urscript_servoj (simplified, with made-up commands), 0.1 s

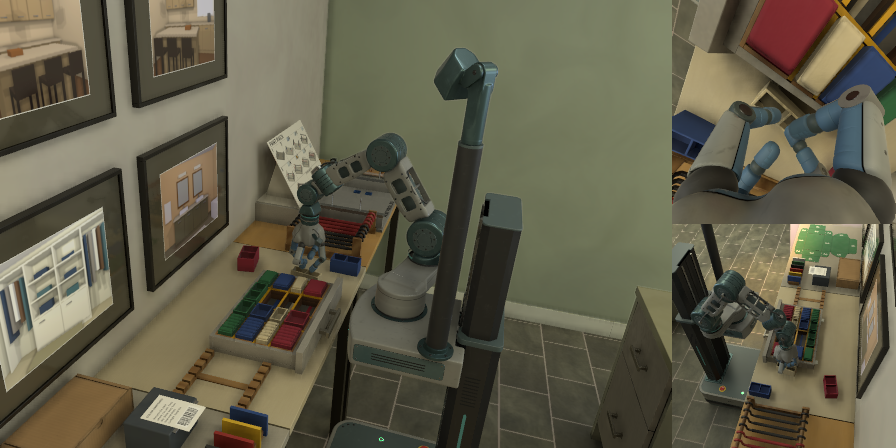R joints 105 -96 29 105 0 46 0, 402 -217 853, 0 0 -100, 99 -15 0, 14, tips 0 -18 157, 21 0 125, 0 14 155, -21 0 124. Torso joints 564. Base. Camera -83 1344 1749, 22 -88 -41, -96 -28 7
servoj([1.8280, -1.6778, 0.5017, 1.8403, -0.0058, 0.7991, 0.0012])
rq_move(233)
set_thumb([0.000, -0.018, 0.157])
set_index([0.021, 0.000, 0.125])
set_middle([0.000, 0.014, 0.155])
set_ring([-0.021, 0.000, 0.124])
set_torso([0.564])
set_base([0.000, 0.000, 0.0000])

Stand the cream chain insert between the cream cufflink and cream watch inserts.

servoj([1.8255, -1.6765, 0.5057, 1.8382, -0.0054, 0.7968, 0.0024])
rq_move(229)
set_index([0.021, 0.000, 0.124])
set_middle([0.000, 0.016, 0.156])
set_base([0.000, 0.000, -0.0003])
